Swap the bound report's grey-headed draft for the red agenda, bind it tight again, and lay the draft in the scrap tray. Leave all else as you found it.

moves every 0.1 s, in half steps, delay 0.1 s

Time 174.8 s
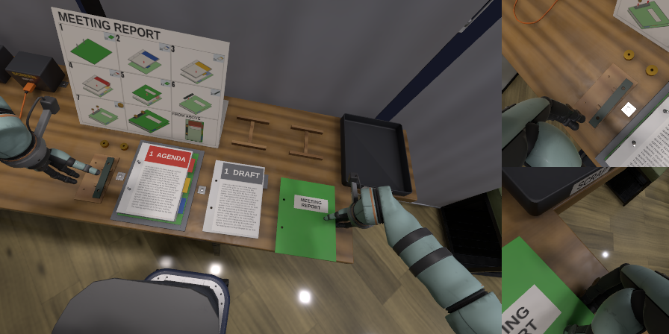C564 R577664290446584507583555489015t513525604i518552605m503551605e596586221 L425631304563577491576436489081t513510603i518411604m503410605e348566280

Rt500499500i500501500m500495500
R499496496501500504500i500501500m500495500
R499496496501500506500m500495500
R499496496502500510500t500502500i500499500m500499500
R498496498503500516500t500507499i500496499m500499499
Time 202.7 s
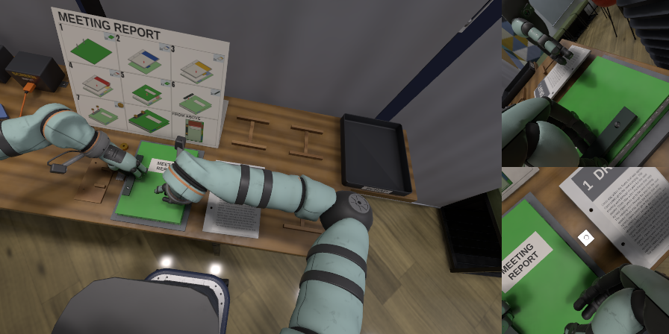C564 R465643299419558512557582492015t513526604i518553605m503553605e556603278 L440658317500600501402500518016t513477604i518448605m503448606e356605285

L500466498t500502500i500497500m500497500
L502466498t500507500i500493500m500491500
L502472498t500505500i500493500
hold
L500492498
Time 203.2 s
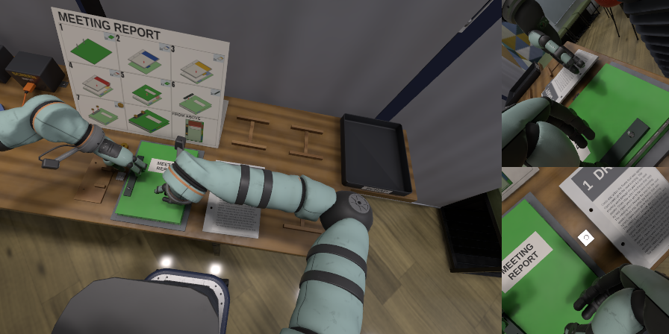C564 R465643299419558512557582492015t513526604i518553605m503553605e556603278 L440651317500600501402500518030t513482604i518440605m503439606e355602285

hold
hold
R512496496501500504500 L497500507500496500500t500501500i500499500m500499499
R526496496501500508500e529514477 L491502518500492500500
R546496499502500512500e548516460 L481506533500488500500m500499500
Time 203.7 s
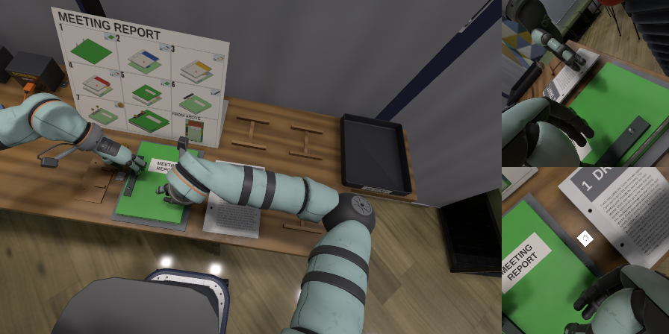C564 R466642299418556512555583492015t513526604i518553605m503553605e558604277 L439651318500600500401500516032t513483604i518438605m503438605e355602285

R563494500502498514500e566512445 L472508549500482500500
R575492500503498518500 L465510560500478500500
R579494497501500520500 L464512563502478502500
R577494498501500520500 L465510560502478502500
R569494499503500518500 L469508556500480500500
